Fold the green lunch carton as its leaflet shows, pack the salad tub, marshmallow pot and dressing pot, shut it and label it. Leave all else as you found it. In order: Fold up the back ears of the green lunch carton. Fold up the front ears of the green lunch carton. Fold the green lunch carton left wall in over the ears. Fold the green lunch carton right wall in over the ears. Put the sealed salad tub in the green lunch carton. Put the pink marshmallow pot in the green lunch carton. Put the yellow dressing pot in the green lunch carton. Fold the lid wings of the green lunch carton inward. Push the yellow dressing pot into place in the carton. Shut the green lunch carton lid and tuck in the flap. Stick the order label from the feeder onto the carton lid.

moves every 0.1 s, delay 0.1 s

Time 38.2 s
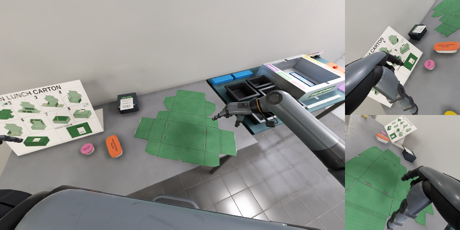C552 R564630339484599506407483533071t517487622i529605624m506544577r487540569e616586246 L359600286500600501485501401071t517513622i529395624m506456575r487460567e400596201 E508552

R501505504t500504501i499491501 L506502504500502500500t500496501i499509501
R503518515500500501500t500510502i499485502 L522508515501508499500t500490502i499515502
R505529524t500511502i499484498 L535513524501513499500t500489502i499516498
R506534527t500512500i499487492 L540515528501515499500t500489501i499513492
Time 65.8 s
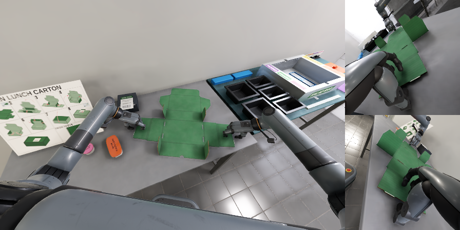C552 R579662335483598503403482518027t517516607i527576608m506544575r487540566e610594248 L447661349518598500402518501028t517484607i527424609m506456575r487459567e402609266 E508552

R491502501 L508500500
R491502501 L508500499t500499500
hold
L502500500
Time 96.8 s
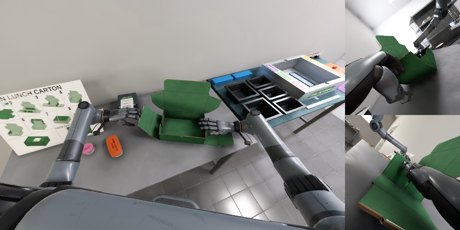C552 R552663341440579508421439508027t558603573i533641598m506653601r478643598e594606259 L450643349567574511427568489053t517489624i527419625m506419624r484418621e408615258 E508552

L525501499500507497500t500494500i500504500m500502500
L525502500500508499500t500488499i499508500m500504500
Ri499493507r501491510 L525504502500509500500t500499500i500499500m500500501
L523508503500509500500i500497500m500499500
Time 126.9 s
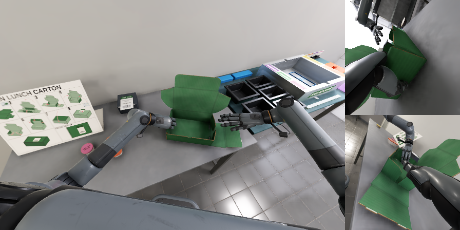C552 R582646336474596505406474519027t558603574i533640600m506653601r478645597e612592246 L494656350526587543404520519004t517462622i524442624m506440624r486439621e411616262 E508552

hold
hold
L499514501t503481492i499512496m500505498
L499517501t502484494i499509496m500504498
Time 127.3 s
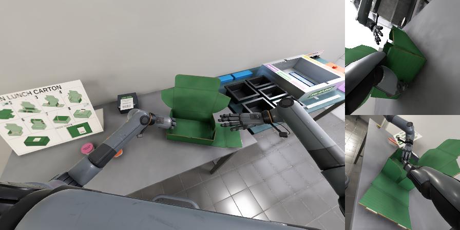C552 R582646336474596505406474519027t558603574i533640600m506653601r478645597e612592246 L494656350526587542404520519004t517462622i524442624m506440624r486439621e411616263 E508552

L498521501t502487495i499508497m500503498r500503499
L498524501t502489496i499507497m500502499
Lt502490497i500506498
L498524501t502491497i500505498r500502499
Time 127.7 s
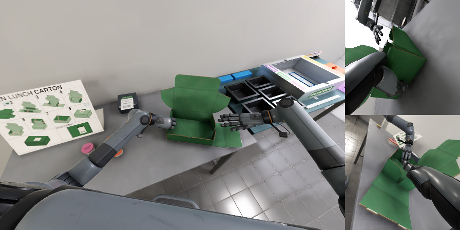C552 R582646337474596506406474519027t558603574i533640600m506653601r478645597e612592247 L494657351527586542404521519005t516462622i524442624m506440624r486439621e411616264 E508552

Lt502492498
Li500505499m500501500
Ri500501499 Lt502493498
Rt510493504i499496504m500498502r500499501 Lt502492498r500501500
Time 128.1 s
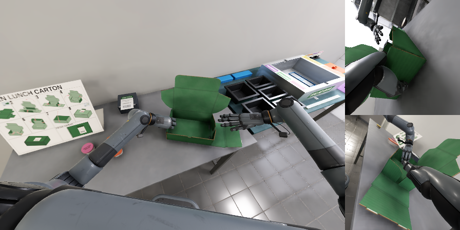C552 R582646337474596506406474519027t558603574i533640600m506653601r478645597e612592247 L494657351527587542404521519005t516463622i524442624m506440624r486439621e411616264 E508552

Rt522469519i498485513m500488511r501494506
Rt515439537i497474520m500475517r502482515
Rt483415545i497473518m500463519r503475518
Rt445412533i498482511m500466513r503470517
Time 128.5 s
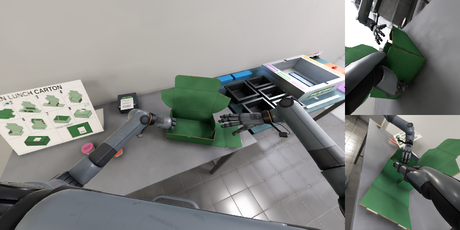C552 R582646337474596506406474519040t578578590i531628611m506642611r479638603e612592247 L494657351527587542404521519005t516463622i524442624m506440624r486438621e411616264 E508552

Ri499488506r502480510
Rt465467501r501487505
Rt488485497m500497501
R498502503t491500499i500496501m500496500r500495501
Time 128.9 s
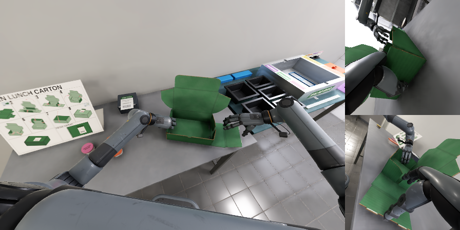C552 R582646337474596506406474519096t526494624i529607623m506608624r482609620e612592247 L494657351527587542404521519005t516463622i524443624m506440624r486438621e411616264 E508552

R489506503499499501500t493509500i499492501m500491500r501491501
R479510503499499502500t495514501i499487501m500488500r501487500
R473511503500499502500i499486501m500487501r501488500
R473511502500499502500i499487500m500487500r501489500 Lt502493498i500504498r500502499
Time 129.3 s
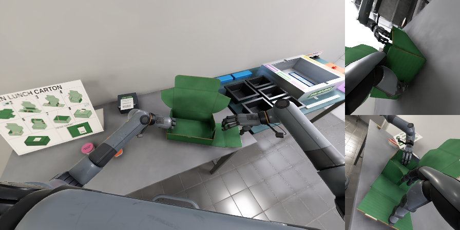C552 R577647336473596505406472519086t517496623i528598625m506600624r483599621e611594247 L494657351527587542404521519005t516463622i524443624m506440624r486438621e411616264 E508552

R473511502500499502500i499488500m500488500r501488500
R479510502500500502500t500502498i499490500m500488500r501488500
R506503500500501500500t500507499i500495500m500495500r500495500
R536496498499502498500t500510500i500497500m500495500r500496500
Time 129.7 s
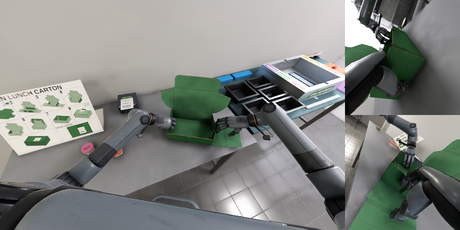C552 R566651336470595505406469517064t517504624i527583625m506585625r484584621e608598247 L494657351527587542404521519006t516463622i524442624m506440624r486439621e411616264 E508552

R550493498499503497500t500503500i500497500m500499500e513484493
R549495498499504497500t500501500i500499500m500498500e512484494
R530505500
R511516502t500505500i500498500m500498500
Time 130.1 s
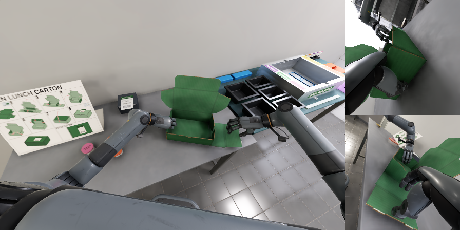C552 R584648334474596506406473522053t517510624i526579625m506581625r484581621e613593244 L494657351527587542404521519006t516463622i524442624m506440624r486439621e411616264 E508552

R502522503500500501500t500502500i500501500m500499500
R500521503500500502500t500502500i500499500
R497514503500500503500t500501500i500502500m500501500
R494505504501500505500i500501500
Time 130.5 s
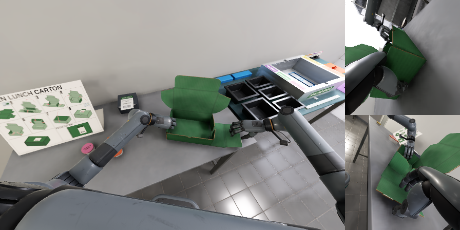C552 R587656333472596507407472522050t517513624i526579625m506579625r484580621e611595245 L494657351527587542404521519006t516463622i524442624m506440624r486439621e411616264 E508552

hold
R498502503
hold
hold
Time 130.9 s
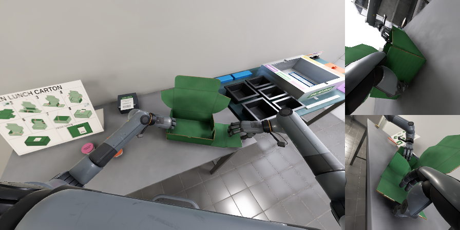C552 R585656333468594508408467522050t517514624i527580625m506580625r484580621e610596245 L494657351527587542404521519006t516463622i524442624m506440624r486438621e411616264 E508552

R488499505501500507500
R476496507502500514500
R471495508503500516500
R472493508503500514500t499500500
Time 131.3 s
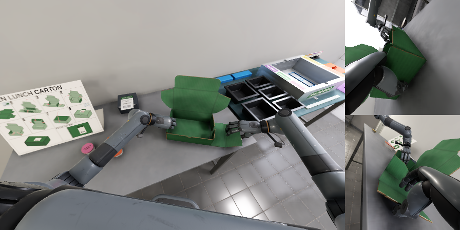C552 R580655334459590510412457521050t517513624i527580625m506580625r484580621e608599246 L494657351527587542404521519006t516463622i524442624m506440624r486439621e411616264 E508552

R479487506501500506500
R485481506499500498500
R484477506498500491500t500501500e512488495
R479475507497500488500e514484498
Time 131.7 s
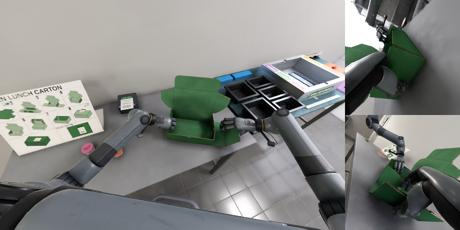C552 R570648336450586512417449520051t516512624i527580625m506580625r484580621e606601245 L494657351527587542404521519006t516463622i524442624m506440624r486439621e411616264 E508552

R475477508496500486500t500503500
R471481509496500485500t501504500
R470486509496500484500t501505500
R469490509496500483500
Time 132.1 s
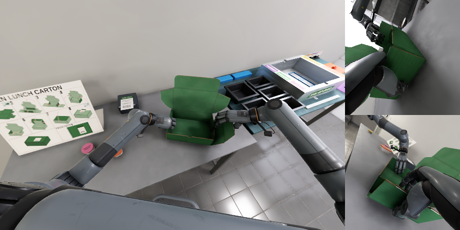C552 R560638337469595507408468522053t516511624i527580625m506580625r484580621e611594246 L494657351527587542404521519006t516463622i524442624m506440624r486439621e411616264 E508552

R467494510496500484500t501505500
R470494509496500486500
R493487505498500492500
R519479501t500503499
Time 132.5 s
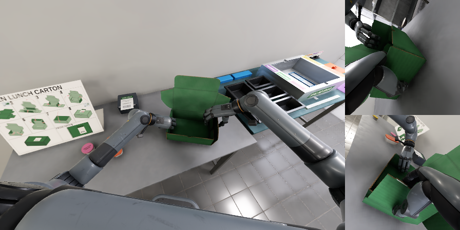C552 R548634339493600501403493523050t517514624i527580625m506580625r484580621e611590256 L494657351527587542404521519006t516463622i524442624m506440624r486438621e411616264 E508552

R533474498500500503500
R536474497500500505500
R538484497500500506500t499500500
R542496497501500508500t500498501
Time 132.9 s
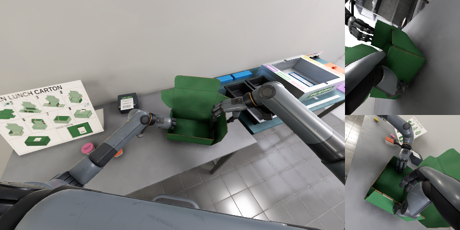C552 R559623338492600502403492523047t517516623i527580625m506580625r484580621e616584252 L494657351527587542404521519006t516463622i524442624m506440624r486438621e411616264 E508552

R546505496502500510500
R548510495502500511500t500498500
R546516494502500512500t500499500
R543521493502500514500
